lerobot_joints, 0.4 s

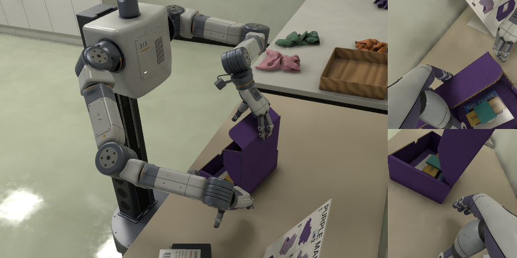R joints 49 35 -37 59 87 -89 -69, 586 -276 76, -17 2 -98, 17 98 -1, 96, tips 15 -12 123, 21 106 124, 5 106 125, -13 107 122, -28 103 103. L joints 83 11 -78 91 60 -92 69, 544 -58 245, -21 3 -98, -97 12 21, 96, tips 15 11 123, 23 -104 125, 6 -105 125, -10 -40 66, -21 -39 59. Torso joints 721. Base. Camera 984 -989 964, -47 67 -57, 84 54 -7
{"right_j1.pos": 49.2, "right_j2.pos": 35.2, "right_j3.pos": -37.5, "right_j4.pos": 58.7, "right_j5.pos": 87.0, "right_j6.pos": -89.3, "right_j7.pos": -68.7, "right_grip.pos": 100, "right_thumb_x.pos": 14.9, "right_thumb_y.pos": -12.4, "right_thumb_z.pos": 122.9, "right_index_x.pos": 20.8, "right_index_y.pos": 105.6, "right_index_z.pos": 123.9, "right_middle_x.pos": 4.5, "right_middle_y.pos": 106.2, "right_middle_z.pos": 125.3, "right_ring_x.pos": -12.7, "right_ring_y.pos": 106.7, "right_ring_z.pos": 121.7, "right_little_x.pos": -27.7, "right_little_y.pos": 103.2, "right_little_z.pos": 102.9, "left_j1.pos": 82.9, "left_j2.pos": 10.8, "left_j3.pos": -78.4, "left_j4.pos": 91.1, "left_j5.pos": 59.7, "left_j6.pos": -92.1, "left_j7.pos": 69.4, "left_grip.pos": 100, "left_thumb_x.pos": 14.8, "left_thumb_y.pos": 11.5, "left_thumb_z.pos": 123.2, "left_index_x.pos": 23.4, "left_index_y.pos": -104.4, "left_index_z.pos": 124.8, "left_middle_x.pos": 6.4, "left_middle_y.pos": -104.8, "left_middle_z.pos": 125.4, "left_ring_x.pos": -9.8, "left_ring_y.pos": -40.1, "left_ring_z.pos": 65.8, "left_little_x.pos": -21.1, "left_little_y.pos": -39.3, "left_little_z.pos": 59.3, "t1.pos": 720.7, "forward.pos": 0.0, "left.pos": 0.0, "turn_left.pos": 0.0}

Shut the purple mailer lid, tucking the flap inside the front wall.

{"right_j1.pos": 49.3, "right_j2.pos": 35.0, "right_j3.pos": -37.5, "right_j4.pos": 58.4, "right_j5.pos": 86.9, "right_j6.pos": -89.3, "right_j7.pos": -68.9, "right_grip.pos": 100, "right_thumb_x.pos": 14.9, "right_thumb_y.pos": -12.4, "right_thumb_z.pos": 123.0, "right_index_x.pos": 20.9, "right_index_y.pos": 106.3, "right_index_z.pos": 124.2, "right_middle_x.pos": 4.4, "right_middle_y.pos": 105.5, "right_middle_z.pos": 125.6, "right_ring_x.pos": -12.6, "right_ring_y.pos": 106.5, "right_ring_z.pos": 121.5, "right_little_x.pos": -28.1, "right_little_y.pos": 103.9, "right_little_z.pos": 102.6, "left_j1.pos": 80.4, "left_j2.pos": 13.3, "left_j3.pos": -79.4, "left_j4.pos": 102.0, "left_j5.pos": 57.9, "left_j6.pos": -95.1, "left_j7.pos": 76.9, "left_grip.pos": 100, "left_thumb_x.pos": 14.9, "left_thumb_y.pos": 9.4, "left_thumb_z.pos": 123.9, "left_index_x.pos": 23.4, "left_index_y.pos": -102.8, "left_index_z.pos": 125.2, "left_middle_x.pos": 6.4, "left_middle_y.pos": -103.7, "left_middle_z.pos": 125.4, "left_ring_x.pos": -9.9, "left_ring_y.pos": -40.0, "left_ring_z.pos": 65.4, "left_little_x.pos": -21.7, "left_little_y.pos": -39.5, "left_little_z.pos": 59.4, "t1.pos": 721.1, "forward.pos": 0.0, "left.pos": 0.2, "turn_left.pos": 0.0}
